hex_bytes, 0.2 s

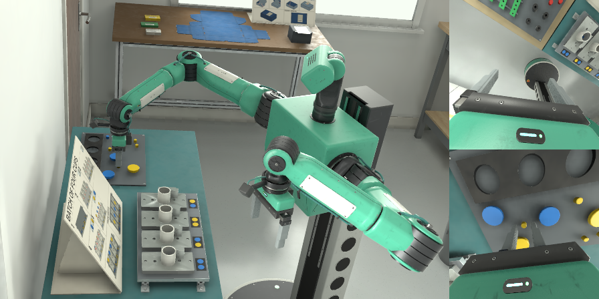R -253 1198 1845, 0 100 0, -13 0 99, 29. L 208 891 1139, 0 100 0, -45 0 89, 110. Camera 1228, 6 51 86, 99 -12 0

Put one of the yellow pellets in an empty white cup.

7FC802878800800800BC4800800800800800800000
